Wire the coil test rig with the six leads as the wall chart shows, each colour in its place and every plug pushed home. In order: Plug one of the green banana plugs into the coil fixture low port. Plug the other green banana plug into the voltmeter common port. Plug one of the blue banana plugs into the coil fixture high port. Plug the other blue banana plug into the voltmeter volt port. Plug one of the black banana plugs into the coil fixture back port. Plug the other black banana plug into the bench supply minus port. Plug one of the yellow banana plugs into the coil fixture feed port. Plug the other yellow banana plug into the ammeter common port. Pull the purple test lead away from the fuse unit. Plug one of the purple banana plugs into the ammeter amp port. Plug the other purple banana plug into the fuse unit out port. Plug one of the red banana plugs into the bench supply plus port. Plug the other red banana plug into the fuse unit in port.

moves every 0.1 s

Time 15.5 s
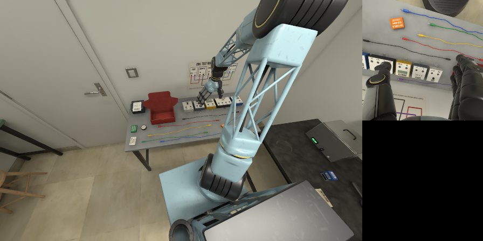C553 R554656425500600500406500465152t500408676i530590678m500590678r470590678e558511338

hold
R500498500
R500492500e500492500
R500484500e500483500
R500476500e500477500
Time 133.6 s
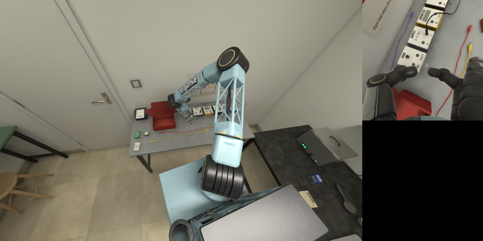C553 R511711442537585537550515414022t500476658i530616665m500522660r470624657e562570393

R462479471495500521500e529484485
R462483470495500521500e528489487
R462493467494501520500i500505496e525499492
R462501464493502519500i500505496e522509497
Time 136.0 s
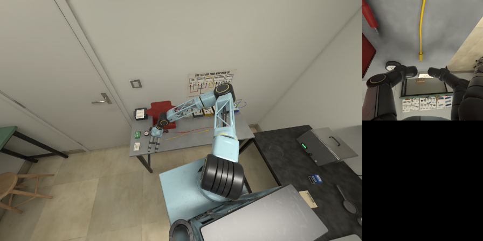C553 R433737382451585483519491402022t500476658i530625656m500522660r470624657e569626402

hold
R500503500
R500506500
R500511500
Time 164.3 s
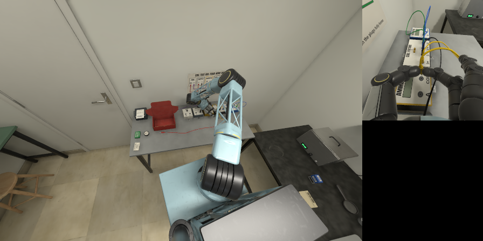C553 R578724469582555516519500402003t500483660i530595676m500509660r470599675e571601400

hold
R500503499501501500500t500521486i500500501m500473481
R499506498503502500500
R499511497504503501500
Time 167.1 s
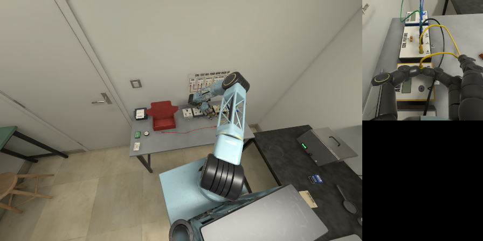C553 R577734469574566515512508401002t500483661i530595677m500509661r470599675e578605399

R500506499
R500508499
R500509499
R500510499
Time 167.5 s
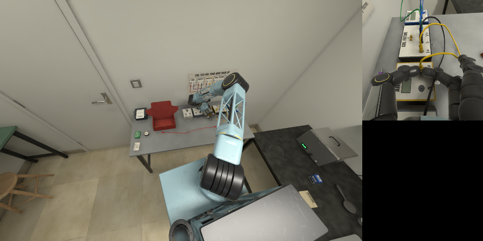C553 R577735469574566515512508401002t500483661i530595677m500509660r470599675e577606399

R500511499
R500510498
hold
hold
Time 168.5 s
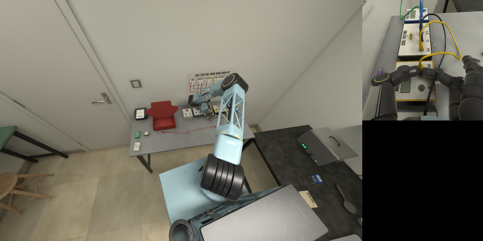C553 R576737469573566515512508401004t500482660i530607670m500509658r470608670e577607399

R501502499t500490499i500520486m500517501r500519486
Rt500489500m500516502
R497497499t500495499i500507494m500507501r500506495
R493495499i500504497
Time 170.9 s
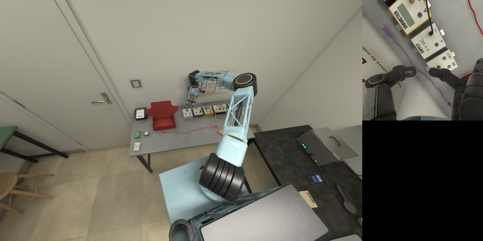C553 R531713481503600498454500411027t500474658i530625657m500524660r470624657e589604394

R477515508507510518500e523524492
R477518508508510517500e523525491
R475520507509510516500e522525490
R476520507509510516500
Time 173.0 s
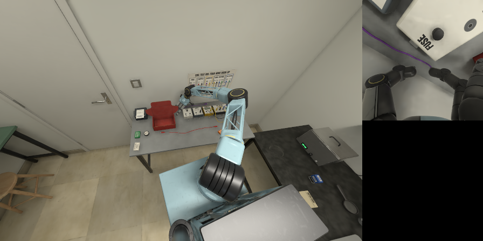C553 R499740486471595514442494418027t500474658i530625657m500524660r470624657e588630395

R494515502500500498500
R498512501
R499509500
hold
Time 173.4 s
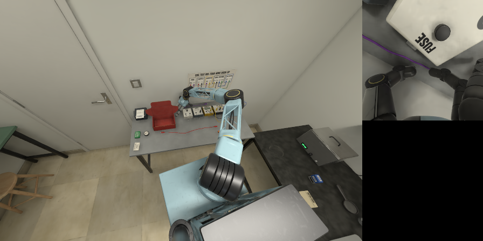C553 R498745486472595514442495418027t500474658i530625657m500524660r470624657e585633396

R501501500
hold
hold
hold
R500501500
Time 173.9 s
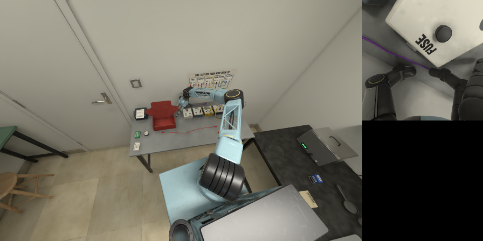C553 R498746486472595514442495418027t500474658i530625657m500524660r470624657e585633397

R500502500
R500504500
R500505499
R500505499
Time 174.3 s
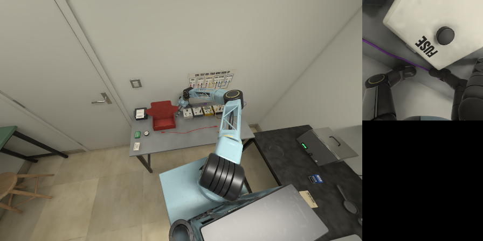C553 R498748486472595514442495418027t500474658i530625657m500524660r470624657e584634397

R500505500
R500505500
R500499500
R499499499
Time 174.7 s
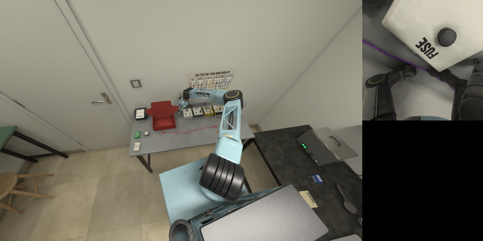C553 R498748486472595514442495418027t500474657i530625657m500524660r470624657e584634397

Rt500499501
hold
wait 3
R502500500499498499500t500502500m500498500
R503500499499494497500t500501500
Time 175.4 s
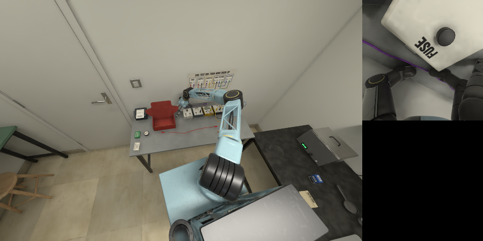C553 R498748486473595513443495418026t500474658i530625657m500524660r470624657e584634397

R504500499498490494500t500505498i500497502m500493497r500496503
R504500498498487492500t500508497i500494505m500487494r500493506
R502500497497485491500t500510496i500492506m500486493r500492506
R499500496498484491500t500498502i500503497m500504503r500504497
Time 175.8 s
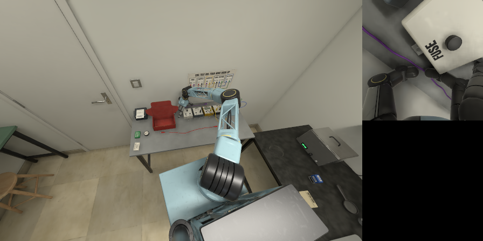C553 R500748485480598507457498410008t500481655i530621660m500512655r470619662e579634399

R495500495498484492500t500496502r500506495
R492500494499483493500t500495503i500504497
R489501493500483495500i500503498
R488501493500484497500t500498501
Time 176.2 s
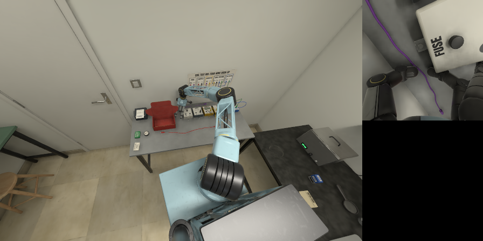C553 R497748483489599502480500402020t500478657i530625657m500521660r470624657e572632401

R488502492500485498500t500498501
R488502493500486498500
R490501494499489499500
R493501496499492499500t500499502
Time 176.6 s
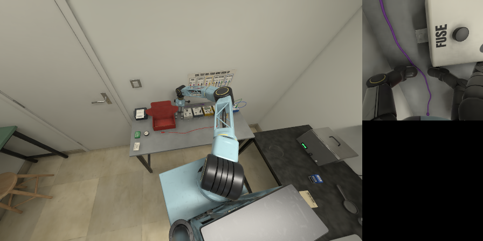C553 R493748480491600500499500400021t500476657i530625656m500521660r470625657e569632402

R497501498
hold
R498502499
Rt500500501
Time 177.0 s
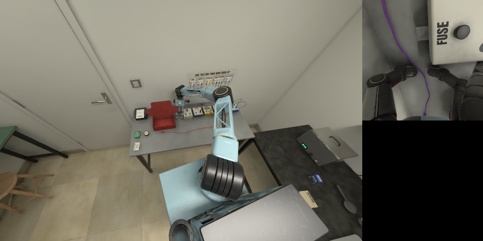C553 R493748480492600500502500400021t500476658i530625656m500521660r470625657e568632402

hold
R499502499
R499501499t500500501
R498500499500499501500
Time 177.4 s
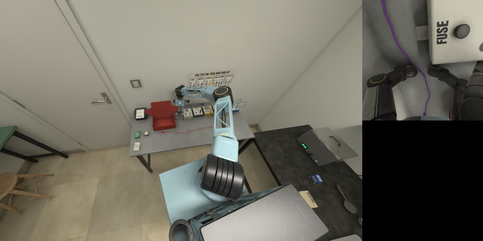C553 R492748480492600500502500400021t500476658i530625656m500521660r470625657e568632402

R497499499500497501500
R495497498499495502500
R491497498499492503500t500501501
R488499497499489504500t500501500
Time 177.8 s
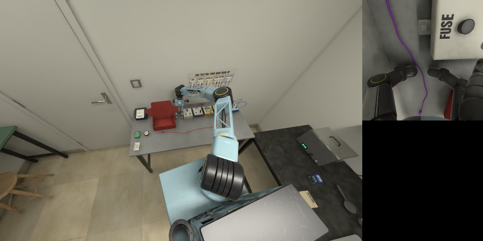C553 R490747479489599498511499401021t500477659i530625656m500521660r470625657e568632402

R487500497499487505500t500501499
R488501497498486504500t500500499
R490500497498488503500
R491501497499491502500
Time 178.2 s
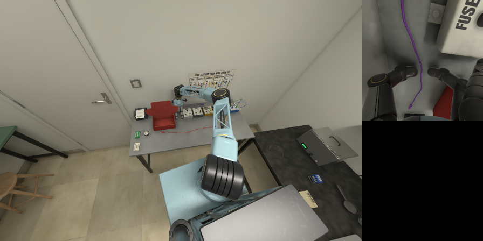C553 R485747477485599493529498404021t500477658i530625656m500521660r470625657e566636402

R495500499500495502500
R498500500500498501500
hold
hold
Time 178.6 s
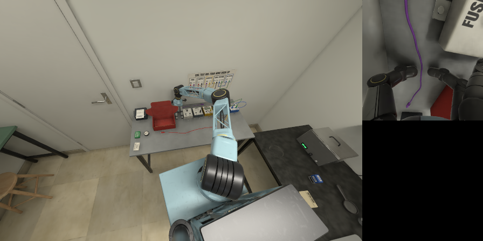C553 R484747477484598493532498405021t500477658i530625656m500521660r470625657e566637402

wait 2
R500501500
R500503500
R500505499
R500505500
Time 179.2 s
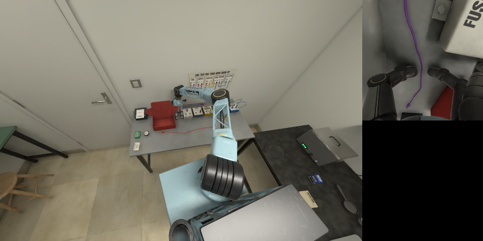C553 R484748477484598493532498405021t500477658i530625656m500521660r470625657e566638402

R500500500
hold
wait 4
Rm500499500
Rt500504500m500496500
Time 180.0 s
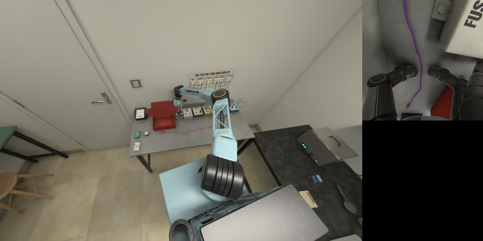C553 R484748477484598493532499405021t500477658i530625656m500521660r470625657e566637402

Rt500505500m500495500
Rm500495500
Rt500504500m500495500
Rt500503500m500495500
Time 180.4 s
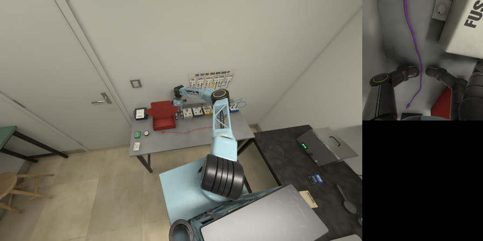C553 R484748477484598493532498405011t500482658i530625656m500516660r470625657e566638402

Rt500503500m500495500
Rt500504500m500495500
Rt500504500m500495500
Rt500504500m500495500
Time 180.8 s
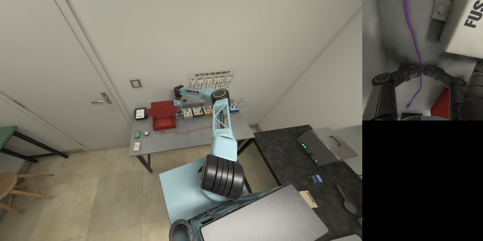C553 R484748477484598493532498405001t500485658i530625656m500510660r470625657e566637402

Rt500504500
Rt500504500
Rt500500499i500499501m500498498
Rt500504497i500497503m500491495r500496503
Rt500508494i500494505m500485490r500493506
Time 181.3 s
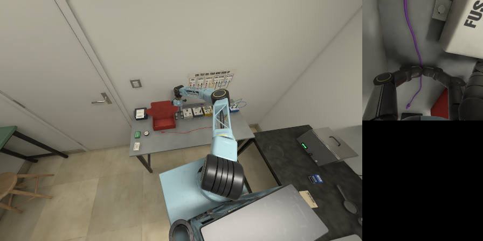C553 R484748477484598493532498405000t500488658i530625657m500507660r470624658e566637402

Rt500513491i500491507m500478485r500493506
Rt500514491i500492506m500477484r500492506
Ri500492506r500492506
R501499500500501499500t500516489i500492506m500475481r500492506
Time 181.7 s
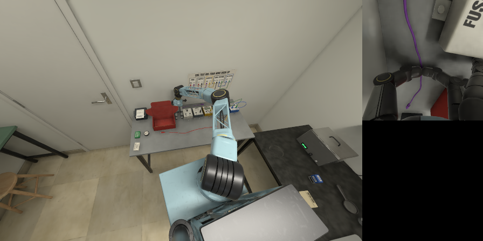C553 R484748477484598493532498405000t500488658i530618662m500506660r470614665e565637402

R503498501501503499500t500517489m500474481r500492505
R505496502502505498500i500492506r500492505
R508495503503507497500i500492505r500492505
R510495504503510495500t500517488i500492505m500473480r500492505
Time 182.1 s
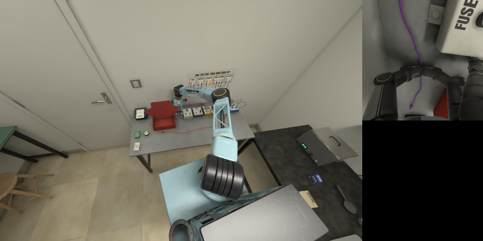C553 R486747478487599495525499403000t500488659i530611667m500506661r470605671e566635402

R511496504503512494500i500492505r500493504
R512496505503514493500t500518488i500492505r500496502
R514496505503515493500i500492505
R514496506503515493500i500493504r500498500
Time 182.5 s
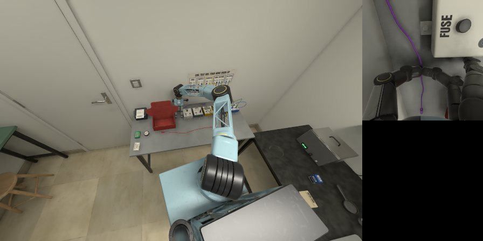C553 R491745480495600501506501400000t500488659i530603673m500506661r470599675e566629403

R514497506503513493500m500473479
R510498504502510494500r500497501
R507498502502507496500r500497501
Ri500499500
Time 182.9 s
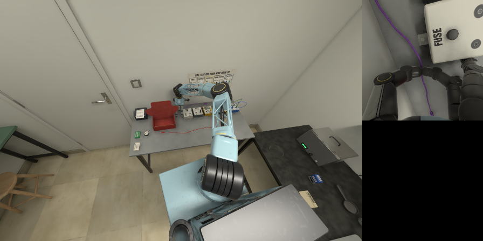C553 R496744482503600504491504400000t500488659i530598675m500506661r470598675e564625403

Rt500515490i500498501m500477484r500495502
Rt500511492i500496502m500482488r500493503
Rt500509494i500496502m500486491r500495503
Rt500510494i500498501m500485491r500497502
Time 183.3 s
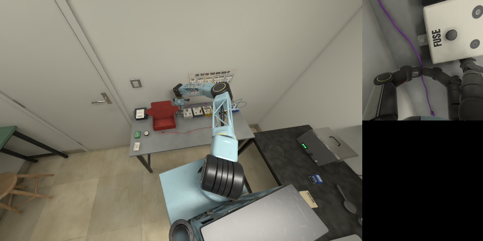C553 R496744482503600504491504401000t500488659i530595677m500506661r470595676e564625403

Rt500511492i500500499m500482488r500499501
Rt500513491m500480486
R500500501501501499500t500515490i500500499m500477483r500499500
R500497501t500517488m500475481
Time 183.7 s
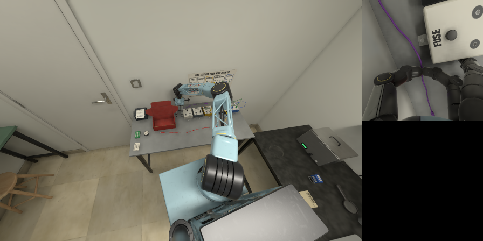C553 R496744482503600504490504401000t500488659i530594676m500506661r470595676e564625403

R502493501501504500500t500518487m500473479
R504489502501508501500t500517488m500475481
R508486503500511501500t500513491i500497502m500479486r500497501
R509485505500513502500t500510494m500484490
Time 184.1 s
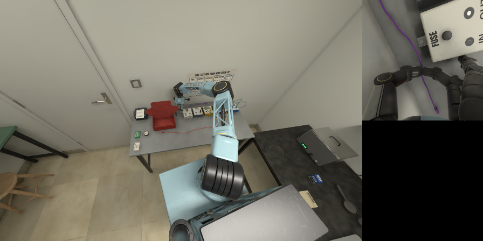C553 R497740482503600504481505402000t500488659i530594676m500506661r470594676e565622403

R512484505500512502500t500511493i500499501m500483489r500499501
R514483504500509502500t500513491m500480486r500501500
R516482502500505503500t500515490i500502499m500478484
R517481501501501504500t500511493i500499500m500483489r500499500
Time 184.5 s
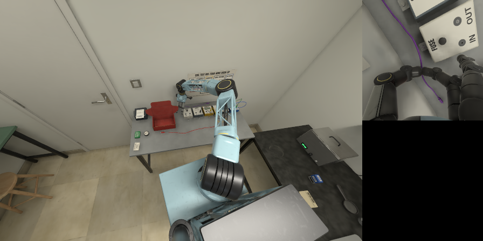C553 R502734484500600504468504405000t500488659i530593677m500506661r470593677e571618402

R520478500501497505500t500510494i500499500m500485491
R520475498501495505500i500501500r500501500
R516470496501493505500t500510493i500502499m500484489
R511463496500493504500m500485490
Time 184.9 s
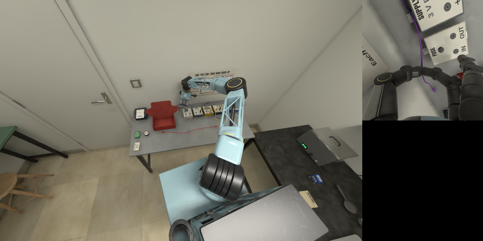C553 R510724483494600506474504404000t500488659i530593677m500506662r470594677e583612397

R507457496499493504500t500511492m500483488e520483490
R504454495498493503500t500513491m500480486r500500499e516483491
R503452495498493502500t500515490i500501500m500478484
R502450495499493501500t500516489m500476482r500501499
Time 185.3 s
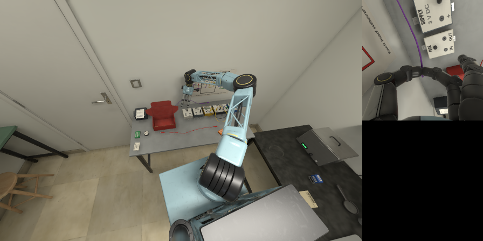C553 R512705481489599504483502401000t500488659i530594676m500506661r470593677e590604394

R501449496499494501500t500518488m500473480
R502449495499494501500t500518487m500472478
R502449495499495501500
R502449495499495500500
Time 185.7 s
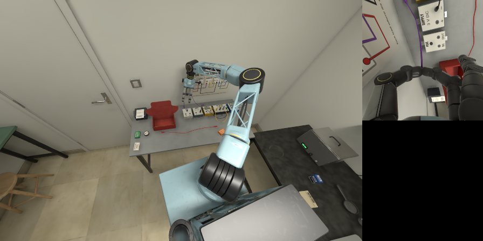C553 R513685479488599503492502400000t500488659i530595677m500506661r470595676e592593390

R502449495499494500500
R502449496499494500500e502480493
R502448496499494501500
R502449495498495501500
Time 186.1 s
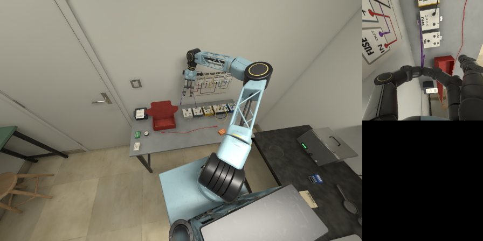C553 R514664477487599501500501400000t500488659i530595677m500506661r470595676e594584387

R502450495499495501500
R501451495499495500500
R502458496499495500500
R501468497499496500500
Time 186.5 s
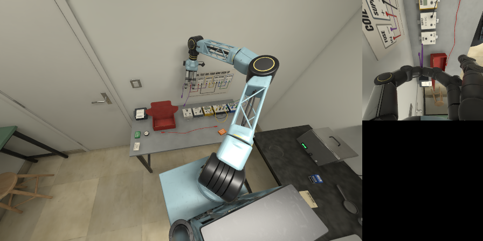C553 R514645475487599500507501400000t500488659i530595677m500506661r470595676e593575384

R501483499
R500493500t500517488i500499500m500474481r500499501
Rt500513491i500497501m500479486r500497502
Rt500510494i500496502m500484490r500495502
